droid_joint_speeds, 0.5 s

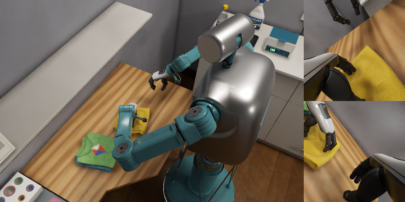R joints 50 38 -69 133 21 -90 63, 396 -97 103, 0 0 -100, 96 26 0, 29, tips 15 25 124, 21 69 125, 4 69 125. L joints 63 44 -86 104 64 -38 -5, 440 95 20, 1 -3 -100, -41 91 -3, 78, tips 15 0 124, 21 -93 126, 4 -95 125. Torso joints 303. Base. Camera -48 888 1272, 28 -58 -76, -88 -48 4

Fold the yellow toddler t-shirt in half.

[0.00, 0.00, 0.00, 0.00, 0.00, 0.00, 0.00, 0.69, 0.000, 0.000, 0.000, 0.000, 0.000, 0.000, 0.000, 0.000, 0.000, -0.11, 0.01, 0.09, 0.12, -0.39, -0.10, 0.49, 0.19, 0.000, 0.000, 0.000, 0.000, 0.000, 0.000, 0.000, 0.000, 0.000, 0.000, 0.000, 0.000, 0.000]
